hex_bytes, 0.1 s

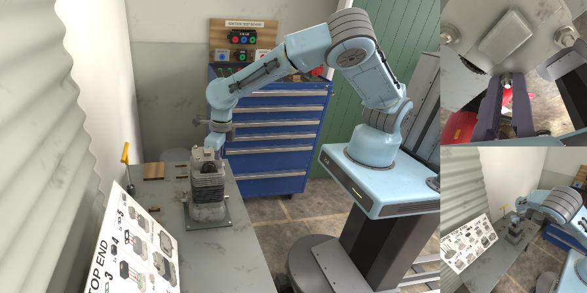R 19 441 700, 0 100 0, 36 0 93, 12. Camera 691, 2 51 86, 100 -5 0

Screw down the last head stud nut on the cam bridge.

7E97FB801801800A5CFF4
